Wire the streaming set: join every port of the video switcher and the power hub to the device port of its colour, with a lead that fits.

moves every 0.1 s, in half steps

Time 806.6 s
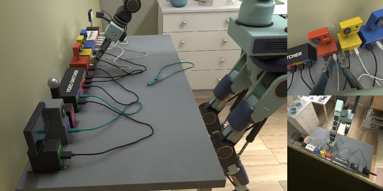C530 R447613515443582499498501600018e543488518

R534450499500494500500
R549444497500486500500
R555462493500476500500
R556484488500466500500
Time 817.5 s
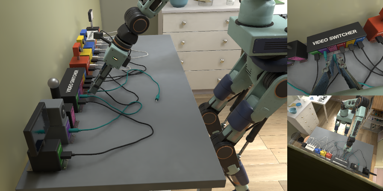C530 R454617459444583498497500600010e557499473

hold
hold
R494498501500500502500
R488496502499498504500
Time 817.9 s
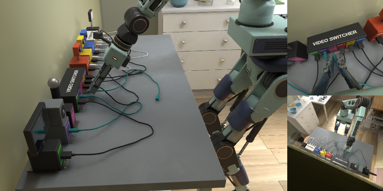C530 R453616459443582498496501600010e557499473

R488498502
R490500499
R488500498
R486500500
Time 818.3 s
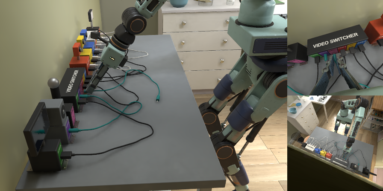C530 R451616459443582497496501600010e555500474

R482498500
R478496499
R472494500
R470494500
